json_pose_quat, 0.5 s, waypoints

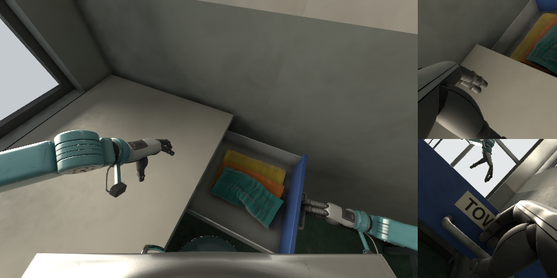R 285 -367 655, 27 60 -75, 31 68 66, 29, tips 15 25 124, 21 69 125, 4 69 125. L 381 162 853, 0 0 -100, -78 63 0, 96, tips 15 12 123, 22 -105 124, 4 -106 125. Base. Head 0 55. Camera 158 0 1307, 57 0 -82, 0 -100 0
{"right": {"position": [0.285, -0.367, 0.655], "rotation": [0.074, 0.199, 0.915, 0.344], "gripper": 0.029, "thumb": [0.015, 0.025, 0.124], "index": [0.021, 0.069, 0.125], "middle": [0.004, 0.069, 0.125]}, "left": {"position": [0.381, 0.162, 0.853], "rotation": [0.001, 0.431, -0.903, 0.000], "gripper": 0.096, "thumb": [0.015, 0.012, 0.123], "index": [0.022, -0.105, 0.124], "middle": [0.004, -0.106, 0.125]}, "base": [0.000, 0.000, 0.000], "head": [0.001, 0.959]}

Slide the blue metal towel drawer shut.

{"right": {"position": [0.287, -0.363, 0.650], "rotation": [0.076, 0.199, 0.913, 0.347], "thumb": [0.016, 0.024, 0.124], "middle": [0.004, 0.070, 0.125]}, "left": {"position": [0.381, 0.163, 0.853], "thumb": [0.015, 0.013, 0.123], "index": [0.022, -0.106, 0.125]}, "head": [0.003, 0.957]}
